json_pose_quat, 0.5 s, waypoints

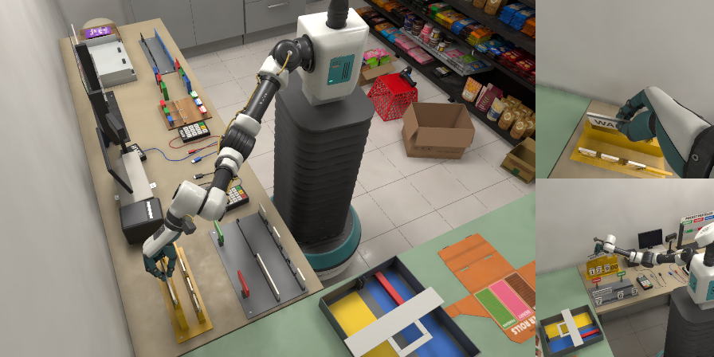R 545 -701 186, 41 -1 -91, 2 -100 3, 0, tips 15 38 124, 24 52 125, 6 54 125, -10 42 56, -22 42 51. Base. Camera 1100 -596 1139, -63 20 -75, 31 95 0
{"arm": {"position": [0.545, -0.701, 0.186], "rotation": [0.010, 0.978, 0.013, 0.209], "gripper": 0.000, "thumb": [0.015, 0.038, 0.124], "index": [0.024, 0.052, 0.125], "middle": [0.006, 0.054, 0.125], "ring": [-0.010, 0.042, 0.056], "little": [-0.022, 0.042, 0.051]}, "base": [0.000, 0.000, 0.000]}

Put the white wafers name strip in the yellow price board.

{"arm": {"position": [0.541, -0.700, 0.168], "rotation": [0.006, 0.968, 0.007, 0.251], "thumb": [0.017, 0.054, 0.118], "index": [0.022, 0.043, 0.122], "middle": [0.005, 0.047, 0.122], "ring": [-0.011, 0.043, 0.056], "little": [-0.021, 0.041, 0.051]}, "base": [0.000, 0.001, -0.001]}
